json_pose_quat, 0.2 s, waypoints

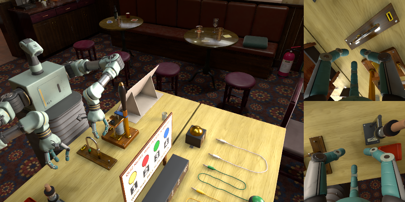R 465 -300 209, 33 -6 -94, -62 -77 -16, 53, tips 0 -34 146, 30 17 147, -30 17 146. L 488 -46 184, 20 -24 -95, -97 10 -23, 34, tips 0 25 147, 21 -12 146, -21 -13 146. Base. Camera 1240 -676 1085, -43 68 -59, 86 51 -3
{"right": {"position": [0.465, -0.300, 0.209], "rotation": [0.027, -0.925, 0.341, -0.166], "gripper": 0.053, "thumb": [0.000, -0.034, 0.146], "index": [0.030, 0.017, 0.147], "middle": [-0.030, 0.017, 0.146]}, "left": {"position": [0.488, -0.046, 0.184], "rotation": [0.003, 0.651, -0.742, 0.161], "gripper": 0.034, "thumb": [0.000, 0.025, 0.147], "index": [0.021, -0.012, 0.146], "middle": [-0.021, -0.013, 0.146]}, "base": [0.000, 0.000, 0.000]}

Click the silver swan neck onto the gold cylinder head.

{"right": {"position": [0.465, -0.300, 0.210], "rotation": [0.026, -0.925, 0.340, -0.166]}, "left": {"position": [0.491, -0.062, 0.140], "rotation": [0.010, 0.646, -0.744, 0.171], "thumb": [0.000, 0.026, 0.147], "index": [0.021, -0.013, 0.147]}}
